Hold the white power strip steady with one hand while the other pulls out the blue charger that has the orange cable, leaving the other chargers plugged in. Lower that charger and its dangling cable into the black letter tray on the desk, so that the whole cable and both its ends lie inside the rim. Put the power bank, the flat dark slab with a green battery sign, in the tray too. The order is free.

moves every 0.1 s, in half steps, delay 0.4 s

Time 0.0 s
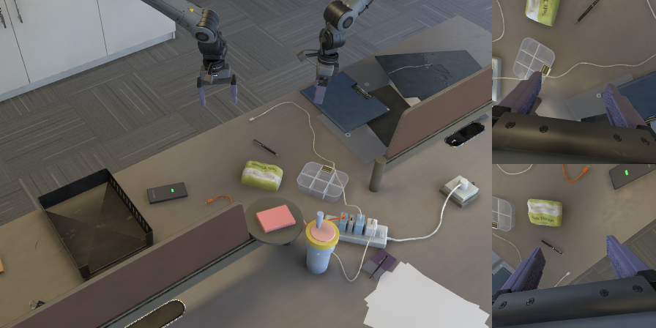C545 R483805623510599490401510498094e414695631 L567811645488599492511509599094e627708691

hold
B503496500
B509487500
B518474500
B525463500
B529457500
B531455500
B530457500
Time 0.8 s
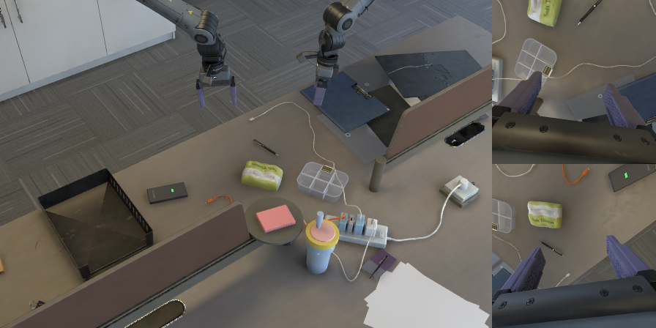C545 R482805620510599490401510498094e413695628 L566812642488599492511509599094e626708689

B525463500
B518474500
B510487500
hold
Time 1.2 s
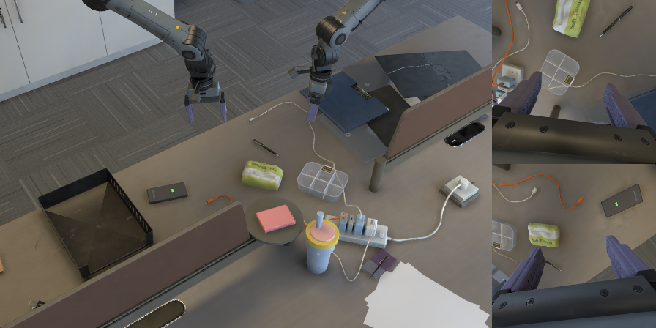C545 R474805597510599490401510498094e406695608 L558811619488599492511509599094e619708668

hold
hold
hold
hold
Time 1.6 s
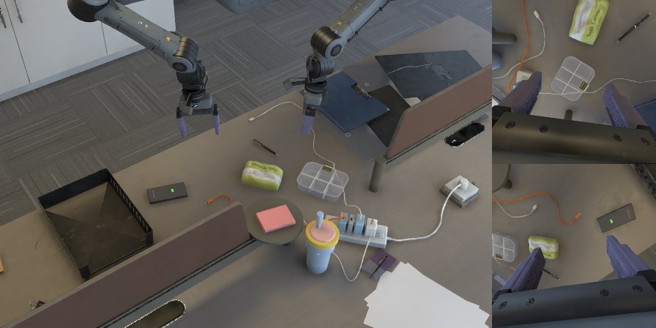C545 R470804585510599490401510498094e401695593 L554811607488599492511509599094e614708654

hold
R510500498500498500472 L501500496499496502460
R521500493498494499500 L504502491497492505460
R538498487495488497500 L509502484494486508460
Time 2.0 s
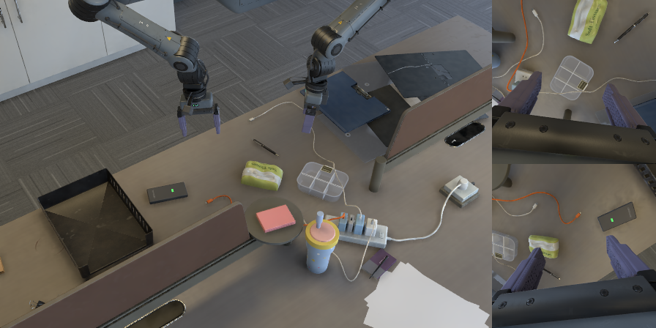C545 R471805586510599490401510498094e401695594 L555811608488599492511509599094e614708654

R553498481493482497500 L509504475492480510500
R570500475493476497500 L513504468491474512460
R580500473491474496500e537642491 L515506466487470515460
R586498472491474496500e556602475 L516504463487468515460
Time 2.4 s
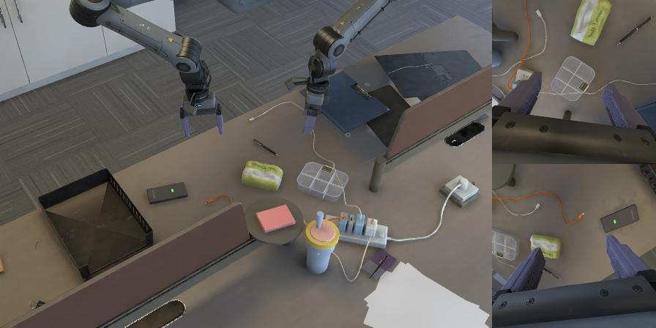C545 R474805585511599489401511495094e401698593 L555812606486598490507511599094e615709655

R586498472491472496500e566570466 L516504463487468515460
R585498470489472496500e565542462 L516504461487470515470
R586500474491472496500e565522460 L516506463487470515500
R584498472491474496500e561510461 L516504461487468515500
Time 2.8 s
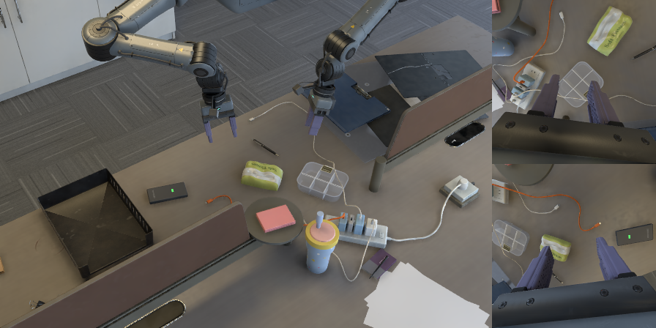C545 R490804580517598486404513476066e405725592 L558813599479595478485519597037e621714660

R584496472490474494500e561500463 L516504463487468515500
R584496472490472494500e557490464 L517504465487468515500
R584498472491472496500e556496468 L518504463485468516500
R584498472491474496500e561510478 L518504463485470516500
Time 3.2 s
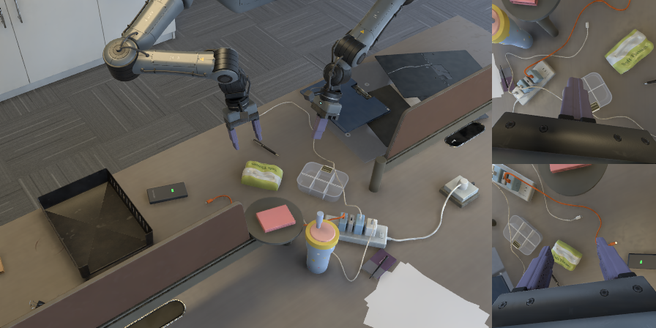C545 R509804573523596484412513455066e419735583 L562814591475590464460524588000e625719665

R586498474490474494500 L519504465487470515500
R586498474490472494500 L518502463487468515500
R584498472491472496500 L518502463487470515500
R584496472491472496500 L519504465487470515500
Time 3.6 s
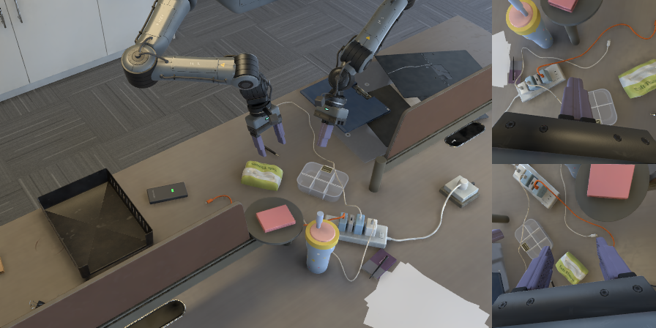C545 R528804567529594482424512436066e433735576 L566815582476582449436526572000e628726670

R584496474490472494500 L520504464487468515500
R584498474490474494500 L519504465487468515500
R584498474491474496500 L519504465485468516500
R584496474491472496500 L520502464485470516500
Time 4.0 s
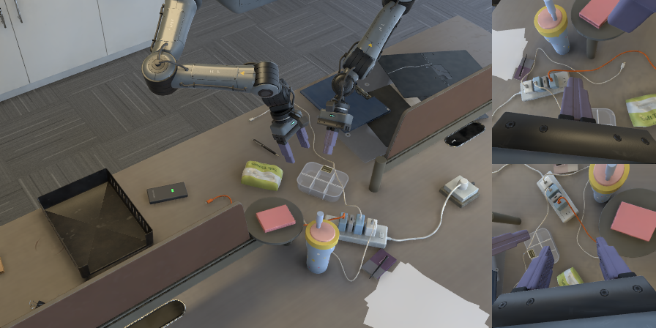C545 R545803562535592483438510422066e447739572 L569815575479575438420524555000e628733673

R582498475490472494500 L521504466487470515500
R571498477493476496500 L517502469489472513500
R559498482493482496500 L515502474491476512500
R542498486495488497500 L512502481494484508500
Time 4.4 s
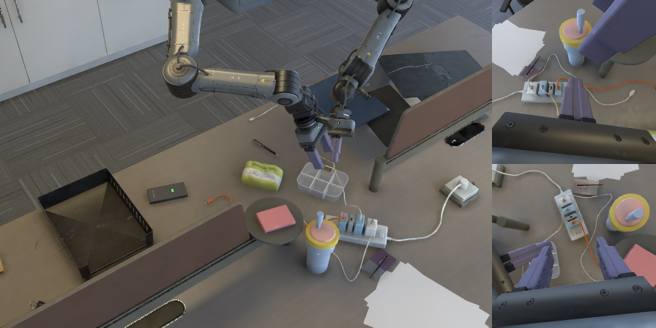C545 R567803555543589485458505409066e461740571 L574816566489565425406517529000e625741675

R525500492498492499500 L506502490495490505500
R511498495498496499500
L502500500
hold
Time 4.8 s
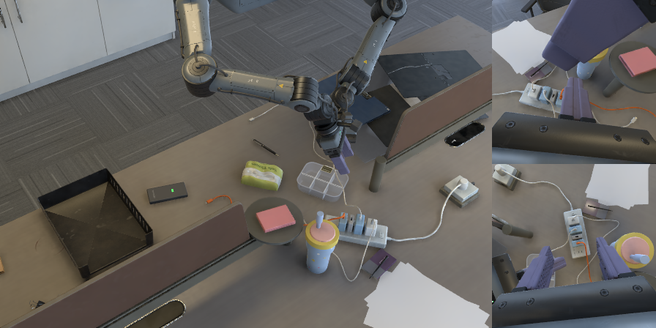C545 R581802551548587488474501403066e474739571 L578817560498559419401508509000e622747675

R500500500
hold
R500508500e500506500 L500508500e500506498
R500520500e500516500 L500518500e500518498
R498532500e500530500 L498530500e500530498
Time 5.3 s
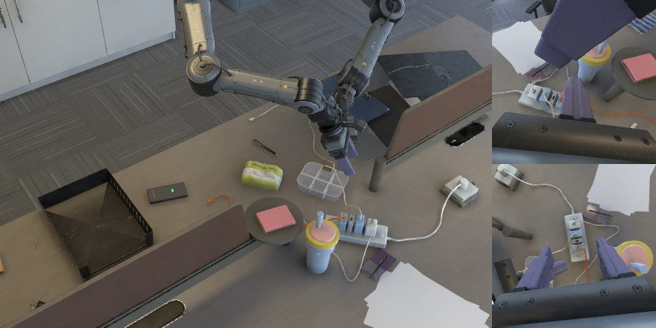C545 R584802550549587488477500403066e477738571 L579817559499557418400507506000e621748675

R500540500e500538500 L498542500e498540499
R500550500e500544502 L500550500e496544499
R500546502e500542502 L500546500e498542499
R500540502e500540500 L498540500e500540498
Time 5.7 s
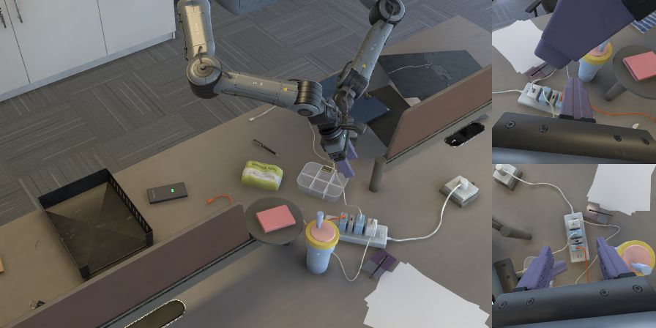C545 R584805550549587488477500403066e477740571 L579820559499557418400507506000e620750675

R500536500e500540498 L500538500e500540500
R500538498e500540500 L500538500e500540500
R500540500e500538500 L500540500e500540500
R500540500e500540500 L500540500e500540498
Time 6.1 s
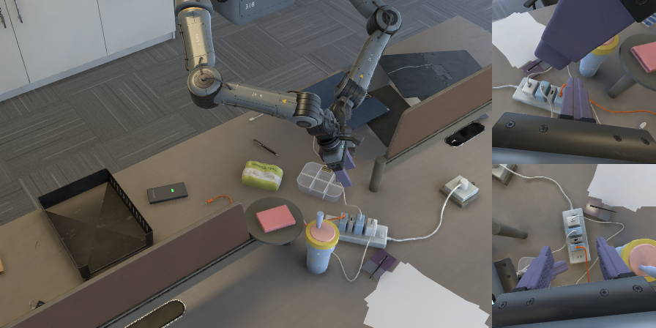C545 R584816550549587488477500403066e477749571 L579830559499557418400507506000e620759675

R500538500e500540500 L500540500e500540500
R500540500e500540500 L500540500e500540500
R500540500e500540500 L500540500e500540500
R500540500e500540500 L500538500e500540500
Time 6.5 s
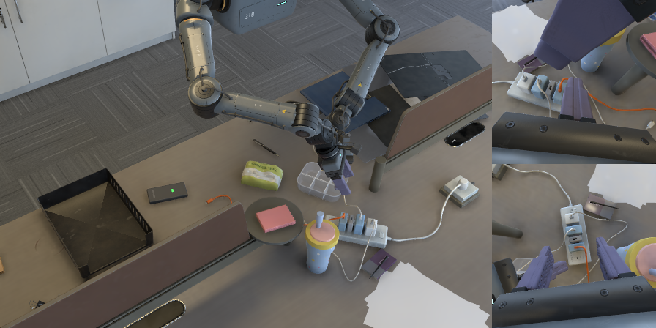C545 R584825550549587488477500403066e477758571 L579839559499557418400507506000e620768675

R500538500e500538500 L500538500e500540500
R500534500e500536500 L500536500e502538500
R500524500e500534498 L500526500e504534501
R500514500e500520498 L500512500e504520501
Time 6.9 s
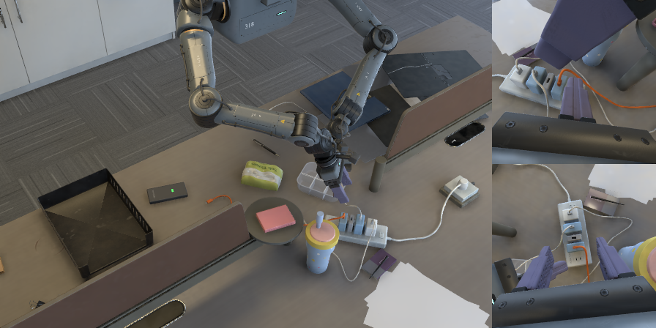C545 R584833550549587488477500403066e477767571 L579848559499557418400507506000e620777675

R500504500
hold
hold
hold
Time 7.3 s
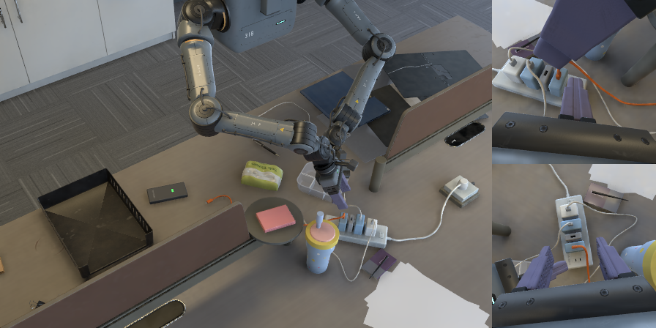C545 R584840550549587488477500403066e477775571 L579855559499557418400507506000e620785675

hold
R500506500 L500508500
R498514500 L500516498
R497526503 L495528495
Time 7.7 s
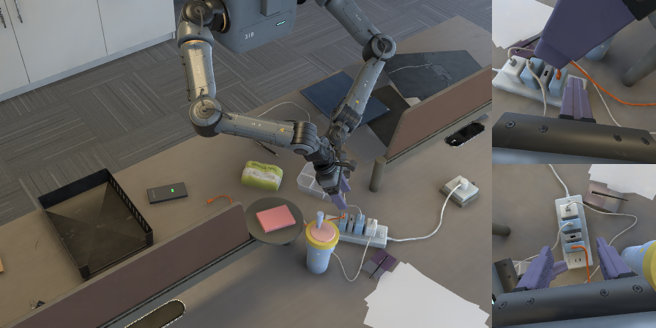C545 R584840550549587488477500403066e477776571 L579855559499557418400507506000e620786675

R495536505 L492538494
R493544506 L495544495500498500500
R493552506 L497546495
R497554505 L495542497
